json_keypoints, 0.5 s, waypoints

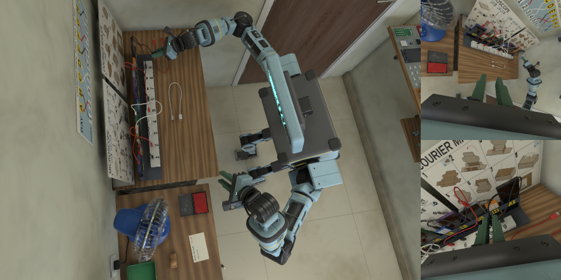R 620 -498 191, 80 -14 -58, -28 -95 -17, 8. L 477 186 429, 36 -63 -69, -25 -78 58, 22. Base. Camera 669 304 1436, -17 -25 -95, -97 22 11
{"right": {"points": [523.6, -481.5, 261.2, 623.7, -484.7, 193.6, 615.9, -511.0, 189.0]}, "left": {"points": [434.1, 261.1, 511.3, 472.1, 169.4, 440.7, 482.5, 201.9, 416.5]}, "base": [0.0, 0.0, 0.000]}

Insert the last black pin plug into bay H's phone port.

{"right": {"points": [592.3, -502.9, 228.0, 706.9, -504.7, 191.1, 704.8, -524.6, 191.1]}, "left": {"points": [434.3, 261.2, 511.3, 472.2, 169.4, 440.7, 482.6, 201.9, 416.4]}}
